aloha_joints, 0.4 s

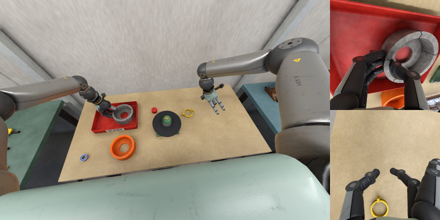R joints 97 33 -132 85 -72 -12 -53, 571 -401 114, 7 -47 -88, -96 -26 6, 23, tips 0 -21 145, 23 100 132, 0 19 147, -23 101 131. L joints 85 41 -118 70 -53 17 -147, 597 308 57, -1 -22 -98, 0 -98 22, 7, tips 0 13 144, 23 -7 146, 0 -12 146, -23 -7 146. Torso joints 846. Base. Head -7 56. Camera 128 -8 740, 55 -7 -83, -13 -99 0
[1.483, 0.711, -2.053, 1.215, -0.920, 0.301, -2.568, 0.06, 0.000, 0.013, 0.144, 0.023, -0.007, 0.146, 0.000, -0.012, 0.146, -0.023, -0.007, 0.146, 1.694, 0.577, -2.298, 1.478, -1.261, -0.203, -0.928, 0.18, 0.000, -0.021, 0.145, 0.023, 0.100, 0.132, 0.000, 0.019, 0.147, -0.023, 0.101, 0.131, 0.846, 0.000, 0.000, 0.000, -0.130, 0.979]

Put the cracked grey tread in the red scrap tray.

[1.465, 0.709, -2.053, 1.201, -0.902, 0.305, -2.575, 0.00, 0.000, -0.022, 0.121, 0.023, 0.013, 0.135, 0.000, 0.009, 0.136, -0.023, 0.012, 0.136, 1.694, 0.578, -2.298, 1.478, -1.261, -0.203, -0.928, 0.18, 0.000, -0.021, 0.145, 0.023, 0.103, 0.128, 0.000, 0.019, 0.147, -0.023, 0.103, 0.128, 0.846, 0.000, 0.000, 0.000, -0.132, 0.977]
